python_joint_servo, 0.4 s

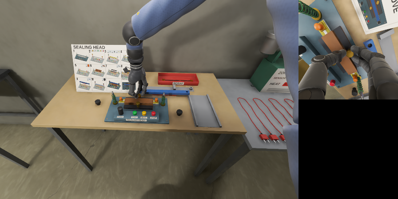R joints 125 10 -132 106 -48 24 -138, 722 17 63, -1 1 -100, 77 -63 -1, 13, tips 0 -17 176, 15 16 177, -15 22 178. Torso joints 603. Base. Head -4 43. Camera 139 -9 573, 72 -5 -69, -7 -100 0
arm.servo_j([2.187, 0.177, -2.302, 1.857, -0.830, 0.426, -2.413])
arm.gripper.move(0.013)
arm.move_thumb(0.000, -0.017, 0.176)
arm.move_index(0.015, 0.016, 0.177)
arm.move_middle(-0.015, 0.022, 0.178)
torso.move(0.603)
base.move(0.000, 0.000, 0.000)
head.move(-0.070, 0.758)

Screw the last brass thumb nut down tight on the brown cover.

arm.servo_j([2.112, 0.227, -2.189, 1.839, -0.971, 0.387, -1.658])
arm.gripper.move(0.000)
arm.move_thumb(0.000, 0.002, 0.166)
arm.move_index(0.015, 0.001, 0.172)
arm.move_middle(-0.015, 0.006, 0.172)
